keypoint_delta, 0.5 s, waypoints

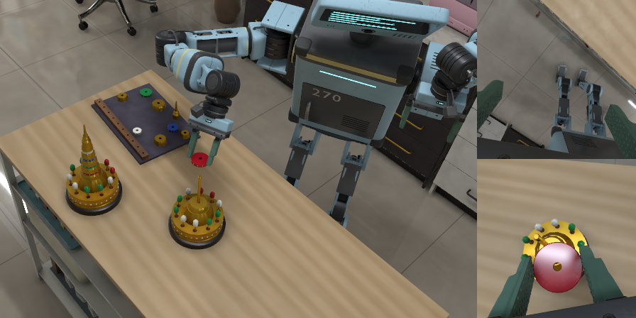R -6 1105 1058, -23 84 -50, -91 0 41, 49. L 560 928 1033, 0 100 0, -94 0 34, 110. Base. Camera 1356, 6 72 69, 100 -9 0

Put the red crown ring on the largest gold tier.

R502498457491500503508499494 L500500500
